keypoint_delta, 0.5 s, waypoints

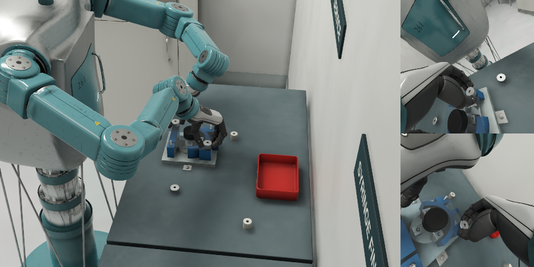R 23 990 1259, 0 100 0, 96 0 28, 20, tips 16 28 125, 24 63 125, 7 63 125. L -70 991 1360, 0 100 0, 98 0 20, 21, tips 15 -29 124, 24 -63 125, 7 -66 126. Base. Camera 1062, 0 61 80, 100 0 0

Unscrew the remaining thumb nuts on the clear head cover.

R501500501524499491473500506t501514496i499495499m500494497 L501500499473501509528501494t502483495i498508497m499511495 B501500500
